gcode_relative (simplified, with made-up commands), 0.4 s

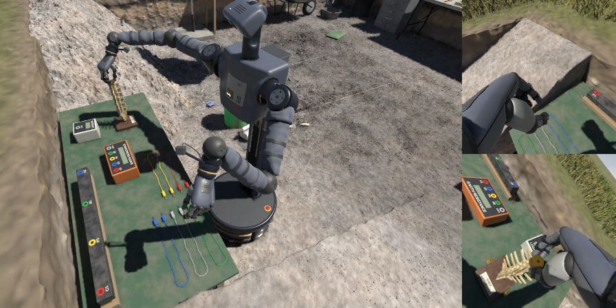R 454 -682 1057, 1 0 -100, 94 33 0, 18, tips 16 30 124, 24 62 125, 7 65 125, -10 40 63, -21 39 57. L 607 331 1128, 44 -26 -86, -46 -89 3, 8, tips 15 -30 124, 16 -63 125, 6 -44 74, -10 -40 66, -21 -39 60. Base. Camera 783 726 1831, -46 -51 -72, -77 64 4

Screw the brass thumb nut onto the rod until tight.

T1 G91 G1 X-0.4 Y-0.2 Z-0.2 A0.0 B0.4 C-30.4 S2.9
T1 M100 (thumb) -0.3 5.5 -3.0
T1 M100 (index) -1.0 -3.5 -1.3
T1 M100 (middle) -0.5 -2.9 -1.1
T1 M100 (ring) 0.1 0.5 -3.0
T1 M100 (little) -0.5 0.3 -2.7
T2 G91 G1 X0.0 Y0.0 Z0.0 A0.0 B0.0 C0.0 S8.1
